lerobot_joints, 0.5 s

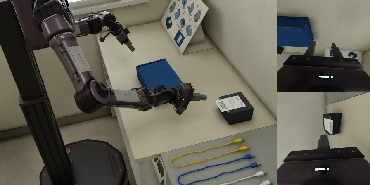R joints 17 51 -61 85 30 -18 -30, 600 -311 149, 94 0 -35, -35 0 -94, 0. L joints -27 -6 -7 122 21 -64 -20, 414 196 155, 50 0 -87, 0 100 0, 54. Torso joints 859. Base. Camera 116 -1287 1099, 16 75 -64, 96 -27 -8
{"right_j1.pos": 16.6, "right_j2.pos": 51.3, "right_j3.pos": -60.9, "right_j4.pos": 84.9, "right_j5.pos": 29.9, "right_j6.pos": -17.7, "right_j7.pos": -30.0, "right_grip.pos": 0, "left_j1.pos": -27.4, "left_j2.pos": -6.4, "left_j3.pos": -6.9, "left_j4.pos": 122.3, "left_j5.pos": 20.9, "left_j6.pos": -63.5, "left_j7.pos": -20.3, "left_grip.pos": 49, "t1.pos": 859.1, "forward.pos": 0.0, "left.pos": 0.0, "turn_left.pos": 0.0}

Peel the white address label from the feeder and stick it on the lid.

{"right_j1.pos": 16.2, "right_j2.pos": 51.8, "right_j3.pos": -60.9, "right_j4.pos": 85.5, "right_j5.pos": 30.4, "right_j6.pos": -17.7, "right_j7.pos": -29.9, "right_grip.pos": 0, "left_j1.pos": -28.0, "left_j2.pos": -6.1, "left_j3.pos": -7.4, "left_j4.pos": 122.9, "left_j5.pos": 21.3, "left_j6.pos": -63.3, "left_j7.pos": -20.4, "left_grip.pos": 49, "t1.pos": 859.1, "forward.pos": 30.7, "left.pos": 14.5, "turn_left.pos": -1.2}
